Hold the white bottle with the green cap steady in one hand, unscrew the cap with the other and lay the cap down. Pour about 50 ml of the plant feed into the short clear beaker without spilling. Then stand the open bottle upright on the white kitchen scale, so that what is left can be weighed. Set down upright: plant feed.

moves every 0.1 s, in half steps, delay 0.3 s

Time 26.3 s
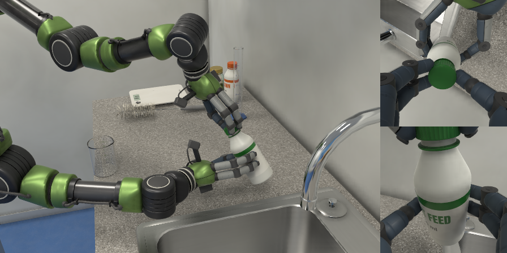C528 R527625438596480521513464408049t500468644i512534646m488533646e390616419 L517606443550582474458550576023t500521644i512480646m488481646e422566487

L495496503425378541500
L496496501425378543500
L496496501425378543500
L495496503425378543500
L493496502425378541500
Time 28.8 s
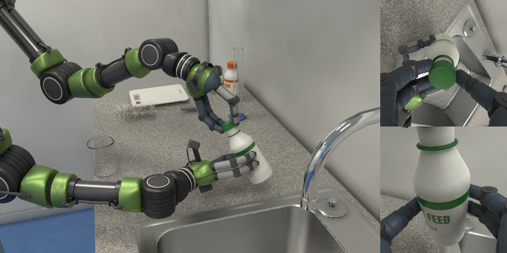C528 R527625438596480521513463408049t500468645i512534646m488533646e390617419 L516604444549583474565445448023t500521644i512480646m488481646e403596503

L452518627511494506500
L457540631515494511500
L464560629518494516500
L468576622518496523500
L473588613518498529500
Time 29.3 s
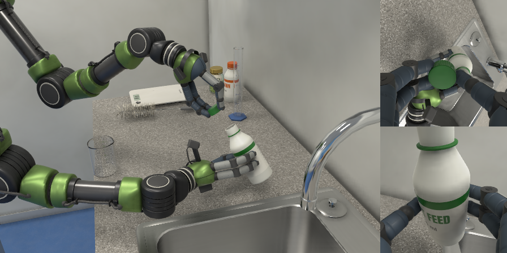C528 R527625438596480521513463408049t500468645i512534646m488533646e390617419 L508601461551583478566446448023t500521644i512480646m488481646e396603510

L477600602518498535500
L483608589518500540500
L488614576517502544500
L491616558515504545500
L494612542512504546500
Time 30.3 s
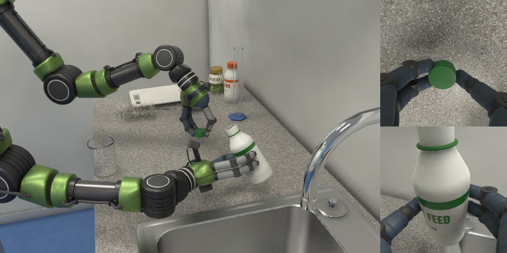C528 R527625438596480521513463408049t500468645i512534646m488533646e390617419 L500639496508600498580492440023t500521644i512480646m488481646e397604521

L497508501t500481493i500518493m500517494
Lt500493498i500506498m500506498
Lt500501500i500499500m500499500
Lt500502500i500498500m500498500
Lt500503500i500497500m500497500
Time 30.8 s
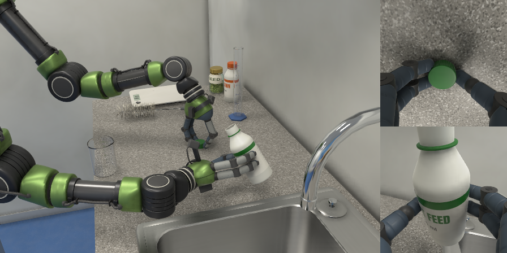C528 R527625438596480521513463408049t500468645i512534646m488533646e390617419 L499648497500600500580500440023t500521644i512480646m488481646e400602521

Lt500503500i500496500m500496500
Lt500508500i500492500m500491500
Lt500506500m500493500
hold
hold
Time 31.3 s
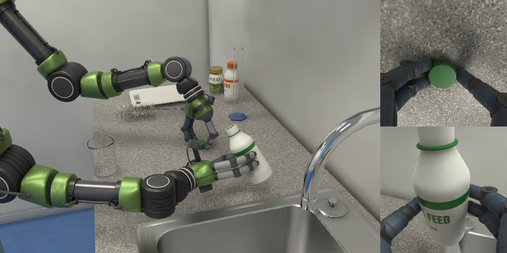C528 R527625438596480521513463408049t500468645i512534646m488533646e390617419 L499648497500600500580500440031t500525645i512476646m488477646e400602521

hold
hold
R484492505496496499500 L497486501t500506500i500495500m500494500
R465486511492492497500 L497472503499498497500
R432478522487484496500t500527493i500474492m500474492 L492444512497498489500
R403472531481478494500 L484424524496496482500
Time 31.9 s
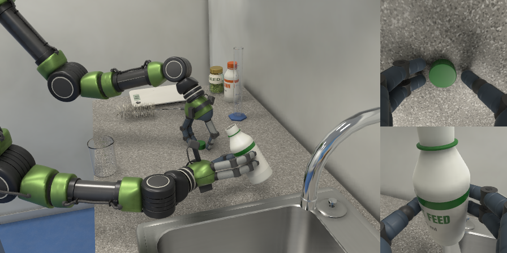C528 R527625438596480521513463408049t500468645i512534646m488533646e390617419 L499648497500600500580500440044t500531645i512469647m488470646e400602521

R378468538475472492500 L467410548497492472500
R366468542473470491500t500529492i500476493m500476493 L453408571495488465500
R359472544472468489500 L441414594495484463500
R357478545472466489500 L436422611495480465500
R356484547472466489500 L431432620498476468500
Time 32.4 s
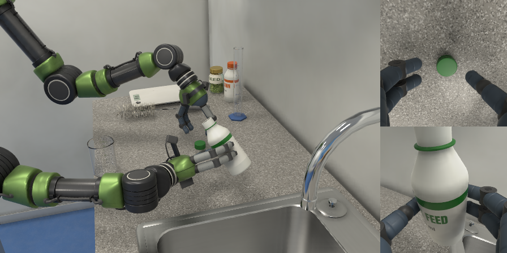C528 R511621443592481535523453415049t500466645i512532646m488532646e380618420 L497636501510599498581491442054t500537645i512465646m488465646e396605522

R356488547472466491500 L429440624499474472500
R356494547472466491500 L426446627499474477500
R357500545473466491500 L426448629501472479500
R359508544473466491500 L426452629502470482500
R385512536478472491500 L430458622503470484500
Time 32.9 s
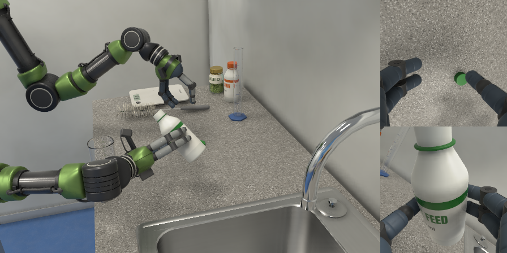C528 R483617452580484557536436432049t500466645i512532646m488532646e362617423 L485622523533594499584470454055t500537645i512465646m488465646e377614529

R425508524 L447470590504478489500
hold
L487494519
hold
R498500499
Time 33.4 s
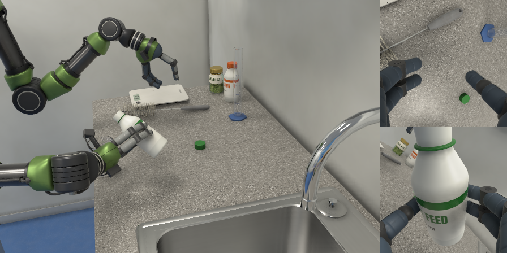C528 R461619460568490573543425450049t500466645i512532646m488532646e346614427 L473613546543590507587460470055t500537645i512465646m488465646e363617532

L498498499500500500500
L496498499
hold
R496500499
hold
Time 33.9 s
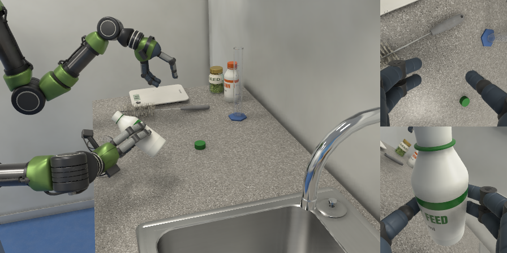C528 R460619460567490574544425450049t500466645i512532646m488532646e346614427 L472613548544590508587460470055t500537645i512465646m488465646e362617532

hold
hold
R498488499498498499500t500530491 L489496513501496498500
R498476499498496499500 L480492534501492498500
R497452501497492497500 L464486564500484494500
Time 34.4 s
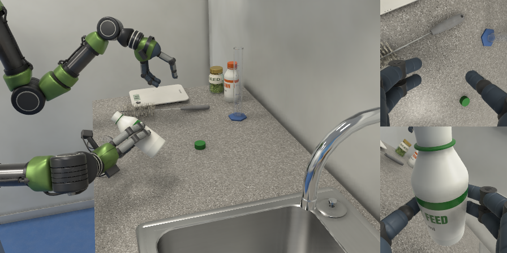C528 R460619460567490574544425450049t500466645i512532646m488532646e345614427 L472613548544590508587460470055t500537645i512465646m488465646e362617532

R496434505495488496500 L449482591500476494500
R496418507494486494500 L436480611501470492500
R494410511494484494500 L429476624503466491500
R493410515494484494500 L426476629503464491500
R492418518494482494500 L424474633505462491500
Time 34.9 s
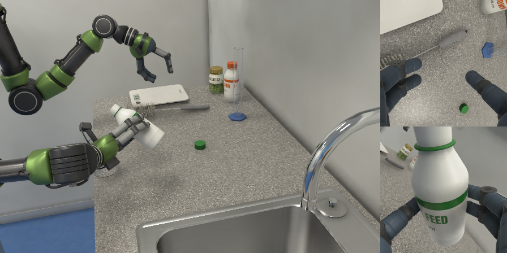C528 R460612461564491577545424454049t500466645i512532646m488532646e347614427 L467611558545588512588458478055t500537645i512465646m488465646e359617532

R489446522494482492500 L424474633504462493500
R487480525494482492500 L424474633504462493500
R486522523494484492500 L426476634504462493500
R485556518492484493500 L427476632504464493500
R485578512492484493500 L433476621506466494500
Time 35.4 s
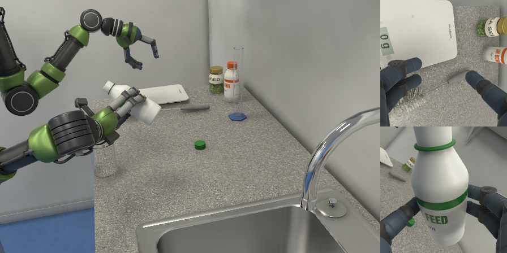C528 R458598464554492584546420463049t500466645i512532646m488532646e355616425 L453606584546585524588453499055t500537645i512465646m488465646e353618532

R487588508492482493500 L440480604506472496500
R488592504494482494500 L456484576505478497500
R489590503494484494500 L472490547
R489576501493486496500 L484494524503492499500
R489560501495490496500
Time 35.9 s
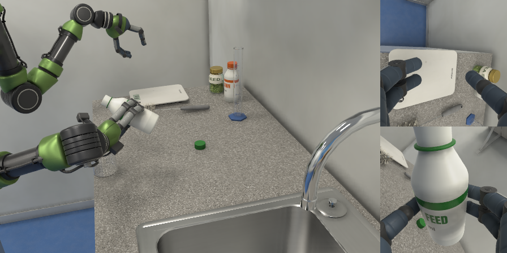C528 R456610467544494590546416472049t500466645i512532646m488532646e356616424 L440602608543583536584449517055t500537645i512465646m488465646e354618534

R492538499
R494522498498496499500
R496508499498498499500
hold
hold
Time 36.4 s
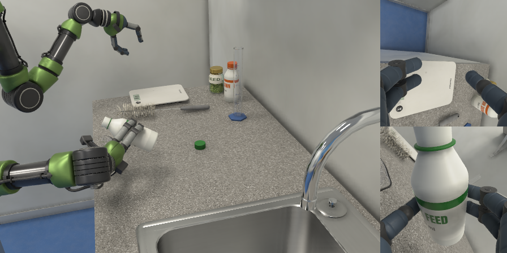C528 R454623468536495593546414478049t500466645i512532646m488532646e356616424 L437601613542582539583448520055t500537645i512465646m488465646e354618536

hold
hold
L499498497
R501498498 L499498496
hold
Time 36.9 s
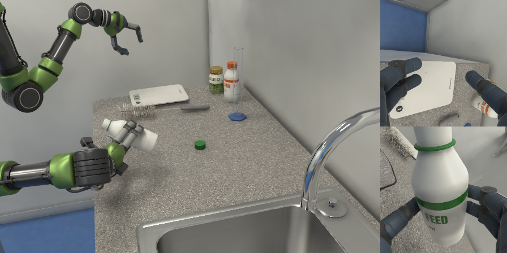C528 R454624468536496593546414479049t500466645i512532646m488532646e357616424 L437601613542582539583448520055t500537645i512465646m488465646e354618536

hold
hold
hold
R498498499500500494500
R498500499500500487500
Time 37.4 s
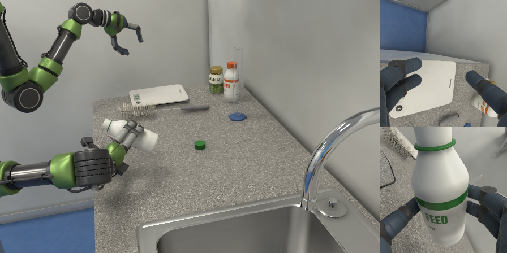C528 R454624468536496593546414479049t500466645i512532646m488532646e357616424 L437601612542582539583448520055t500537645i512465646m488465646e354618535

R501502498499500478500
R503504499499500470500
R503502499498500468500
R503500499500502468500t500532488i500477494m500477494
R503496499499502472500
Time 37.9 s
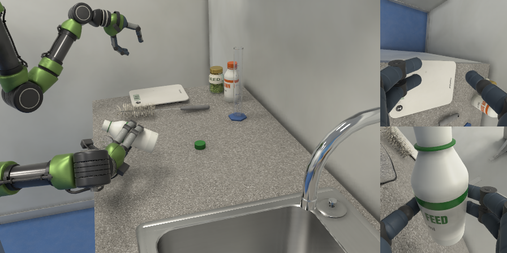C528 R454624468535494593540411479049t500466645i512532646m488532646e356616424 L437601612542582539583448520055t500537645i512465646m488465646e354618535

R501496498499502478500
R501494498500500481500
R498494499499500485500
R498492499499500485500
R498492499499500485500
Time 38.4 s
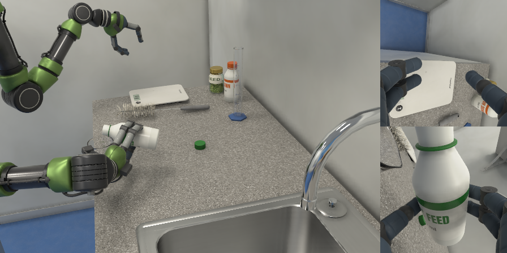C528 R455624468534488593522404480049t500467645i512533646m488533646e355616424 L437601612542582539583448520055t500537645i512465646m488465646e354618535

R498492499499500485500
R498494499501500484500
R498494499501500485500
R498494499500500487500
hold
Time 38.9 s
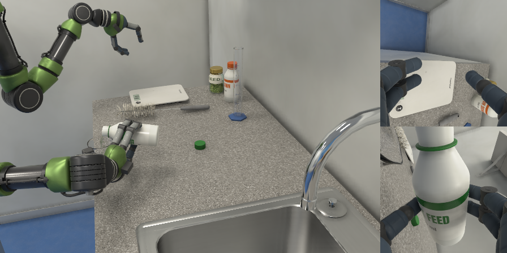C528 R455623468533485593512403481049t500467645i512533646m488533646e354616424 L437601612542582539583448520055t500537645i512465646m488465646e354618535

R499496497500500494500
hold
hold
R498498499
hold
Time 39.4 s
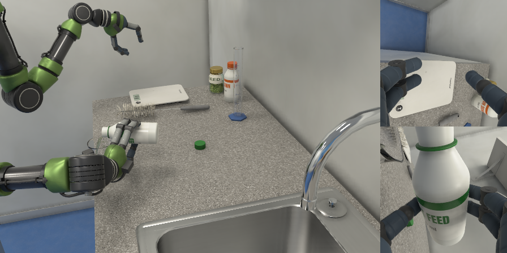C528 R455622468531483593505402481048t500467645i512533646m488533646e353616424 L437601612542582539583448520055t500537645i512465646m488465646e354618535

hold
hold
hold
hold
hold
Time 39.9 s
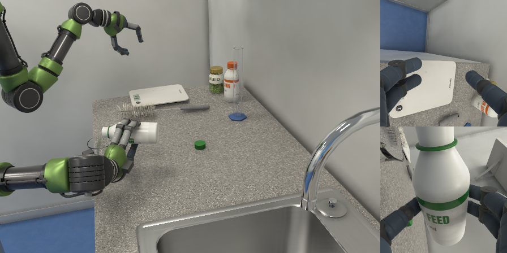C528 R455622468531483593504402481048t500467645i512533646m488533646e353616424 L437601612542582539583448520055t500537645i512465646m488465646e354618535

hold
R498500499501500504500
R498502499501500511500
R498506499501500522500
R496508499501500530500
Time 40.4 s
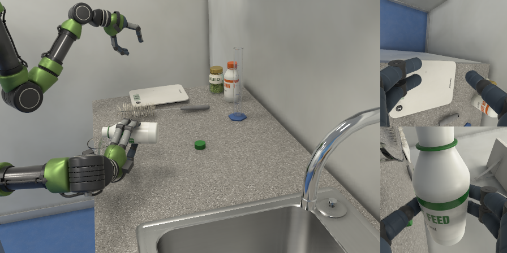C528 R455622468531483593504402481048t500467645i512533646m488533646e353616424 L437601612542582539583448520055t500537645i512465646m488465646e354618535

R496508499502500539500
R494506498503500543500
R494502498502500545500
R492498499501500542500
R492496499501498534500
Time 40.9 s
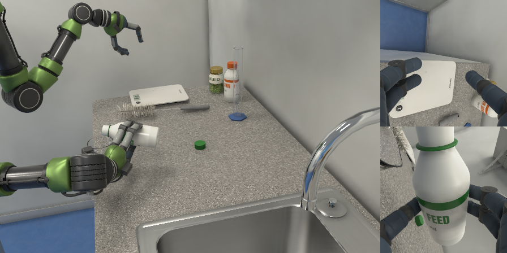C528 R455623468534488593521404480048t500467645i512533646m488533646e354616424 L437601612542582539583448520055t500537645i512465646m488465646e354618535

R494496500501498523500
R494496498
hold
R496498499501500503500
R498498499
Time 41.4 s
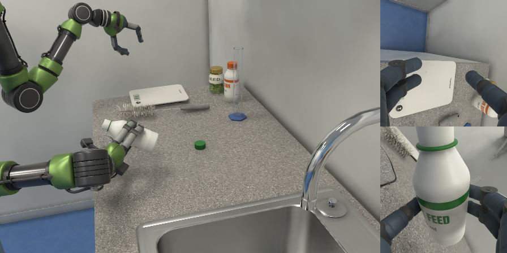C528 R454624468536496593544413479048t500468645i512533646m488533646e356616424 L437601612542582539583448520055t500537645i512465646m488465646e354618535

hold
hold
hold
R503484503501502503500
R510466508502504507500
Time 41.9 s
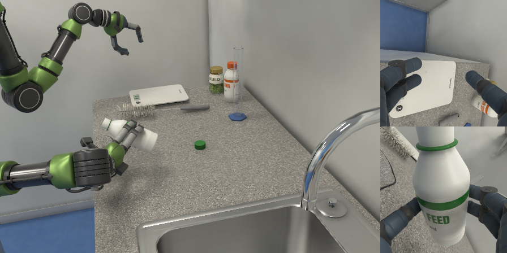C528 R454624468536496593545413479048t500468645i512533646m488533646e357616424 L437601612542582539583448520055t500537645i512465646m488465646e354618535

R520436523504506514500
R526414542507508523500
R530402569510510528500
R527402591510512533500
R522412611510512533500
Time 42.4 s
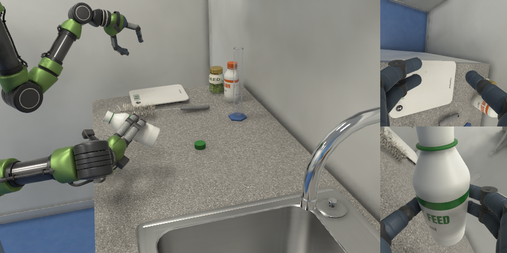C528 R456618470538497592549416477048t500468645i512533646m488533646e358617423 L437601612542582539583448520055t500537645i512465646m488465646e354618535

R518422624510512533500
R512436635510514533500
R508448642510514533500
R504458647510514533500
R503466649510512533500
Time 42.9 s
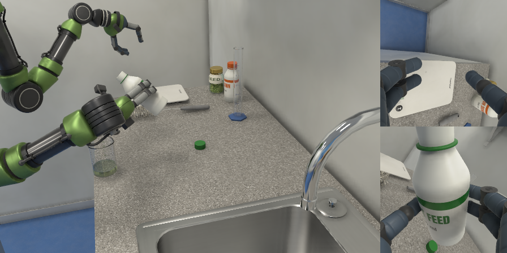C528 R461602487545500589562428468048t500468645i512533646m488533646e366618420 L437601612542582539583448520055t500537645i512465646m488465646e354618535

R503474651510512535500
R501482650510512535500
R498490651510512535500
R497498651510512533500
R496504652510514533500
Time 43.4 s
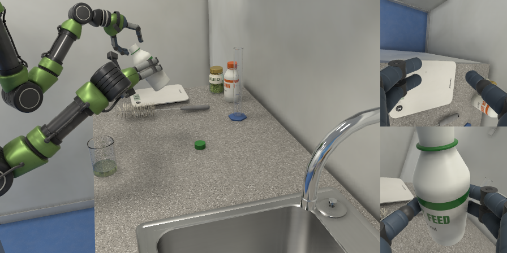C528 R463594515553506585573447458048t500468645i512533646m488533646e378618424 L437601612542582539583448520055t500537645i512465646m488465646e354618535

R497510651510514533500
R495518650510514533500
R495526648510512533500
R494536645510512535500
R495546642510512533500
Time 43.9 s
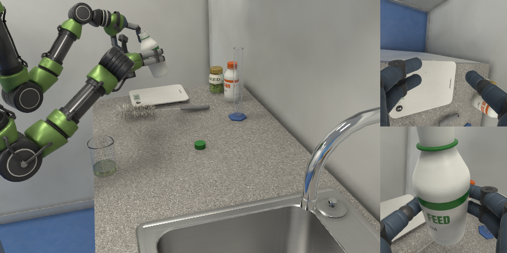C528 R464594545558513580579468448048t500468645i512533646m488533646e389616436 L437601612542582539583448520055t500537645i512465646m488465646e354618535

R493558635508512532500
R493572628508512528500
R494588614506508521500
R495602599504506514500
R496610575
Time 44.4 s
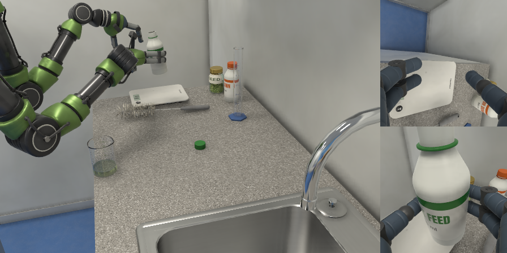C528 R463603577561523576579492439048t500468645i512533646m488533646e395610452 L437601613542582539583448520055t500537645i512465646m488465646e354618535

R498612552
R499596527
R500576513
R499548502
R499528497
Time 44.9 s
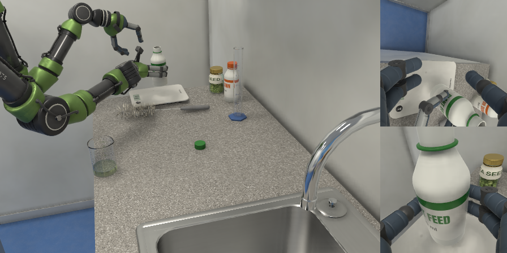C528 R462622595561526575578500437048t500468645i512533646m488533646e399603465 L437601613542582539583448520055t500537645i512465646m488465646e354618535

R499514497
R499506497t500523493i500481496m500481496
Rt500508498i500493499m500493499
Rt500499500i500501500m500501500
Rt500498500i500502500m500502500
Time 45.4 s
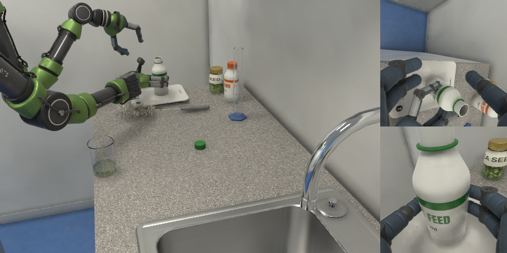C528 R462631596561526575577500437048t500468645i512533646m488533646e400601468 L437601612542582539583448520055t500537645i512465646m488465646e354618535

Rt500498500i500503500m500503500
Rt500497500i500504500m500504500
Rt500487500i500511500m500511500
Rt500484501i500513500m500514500
Rm500511500
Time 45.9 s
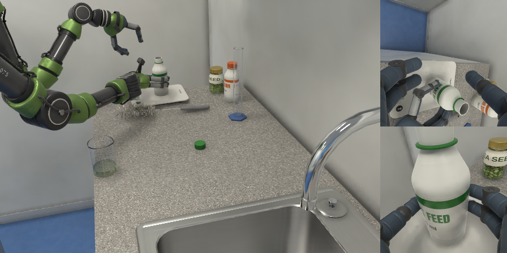C528 R462632596561526575577500437056t500464645i512537647m488536647e400601468 L437601612542582539583448520055t500537645i512465646m488465646e354618535

Rt500494500
hold
hold
hold
hold
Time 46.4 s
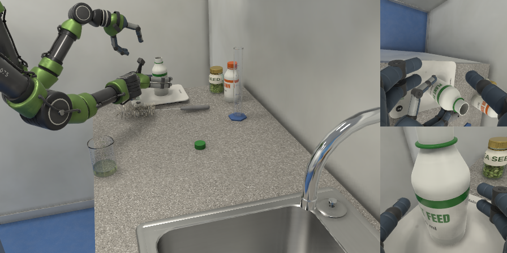C528 R462632596561526575577500437085t500448645i512550647m488550647e400601468 L437601612542582539583448520055t500537645i512465646m488465646e354618535

hold
hold
R499496496
hold
hold
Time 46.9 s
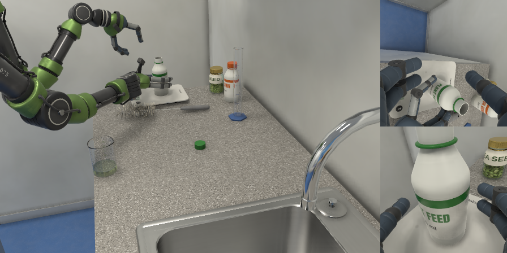C528 R462632596561526575577500437085t500448645i512550647m488550647e400601468 L437601612542582539583448520055t500537645i512465646m488465646e354618535

hold
R492496491t500497500i500504500m500504500
R487492483t500495500i500506500m500505500
R473484468i500505500
R461472451497500501500
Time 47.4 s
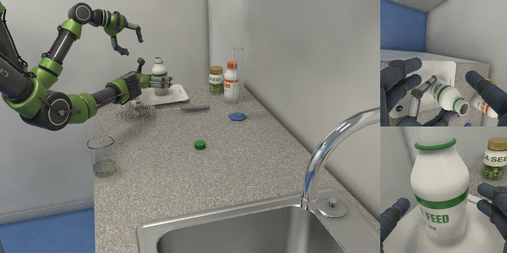C528 R462631595561526575577500437085t500448645i512550647m488550647e400601468 L437601612542582539583448520055t500537645i512465646m488465646e354618535

R447452436494500504500
R440434426491500508500
R437416422491500510500
R440406426489500509500
R448406434489502509500
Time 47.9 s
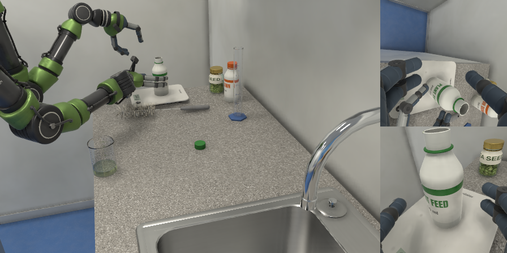C528 R456627588561528574578500437095t500443645i512555647m488555647e395606461 L437601612542582539583448520055t500537645i512465646m488465646e354618535

R459412446489502507500
R471434461494502506500
R483458475496500505500
R490478486
hold
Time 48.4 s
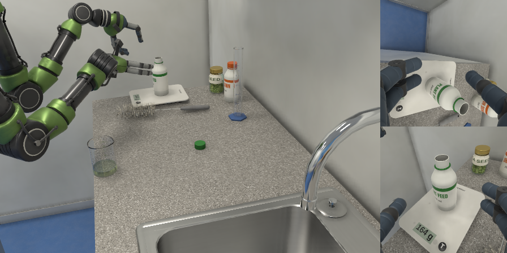C528 R446610575559537572577500437095t500443645i512555647m488555647e389612450 L437601612542582539583448520055t500537645i512465646m488465646e354618535

R497494497500500500500
hold
hold
hold
hold
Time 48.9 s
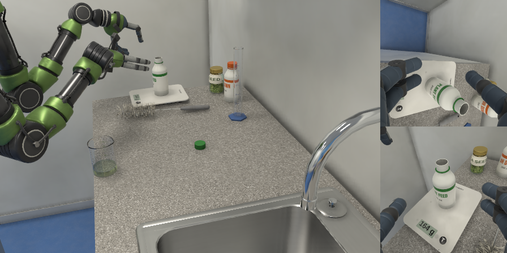C528 R444606573558539571577500437095t500443645i512555647m488555647e388613449 L437601612542582539583448520055t500537645i512465646m488465646e354618535

hold
hold
hold
hold
hold
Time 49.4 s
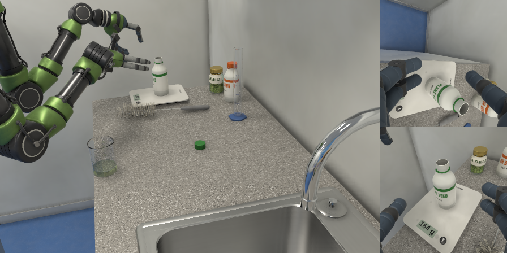C528 R444606573558539571577500437095t500443645i512555647m488555647e388613449 L437601612542582539583448520055t500537645i512465646m488465646e354618535

hold
hold
hold
hold
hold
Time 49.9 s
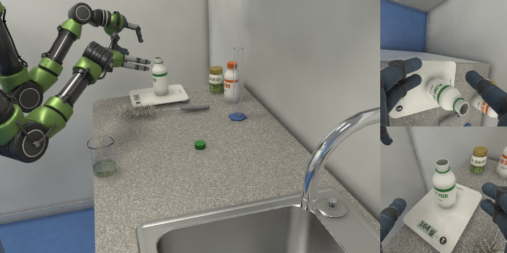C528 R444606573558539571577500437095t500443645i512555647m488555647e388613449 L437601612542582539583448520055t500537645i512465646m488465646e354618535

hold
hold
hold
hold
hold
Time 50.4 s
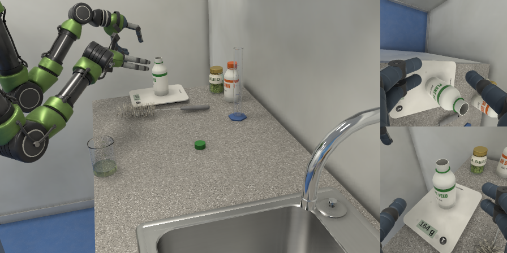C528 R444606573558539571577500437095t500443645i512555647m488555647e388613449 L437601612542582539583448520055t500537645i512465646m488465646e354618535

done
